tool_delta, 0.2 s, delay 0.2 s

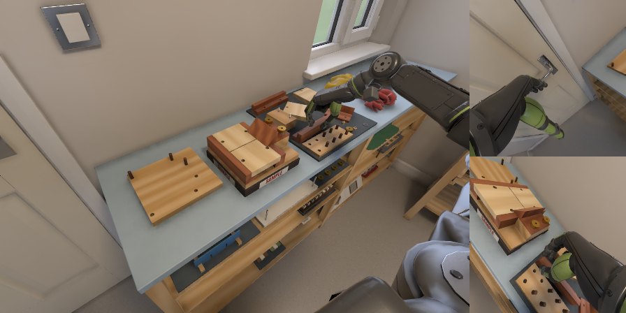R 263 388 564, -6 100 4, -87 -7 50, 19, tips 15 30 124, 24 64 125, 6 64 125, -10 40 66, -21 39 60. L -499 195 180, 0 100 0, 45 0 -89, 96, tips 15 12 123, 21 -106 124, 4 -106 125, -13 -107 122, -28 -104 102. Base. Camera 513, 0 69 73, 100 0 0

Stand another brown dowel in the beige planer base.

R460449544501499506501t500500500i500501500m500501500r500500500l500500499 L500500500 B500500500
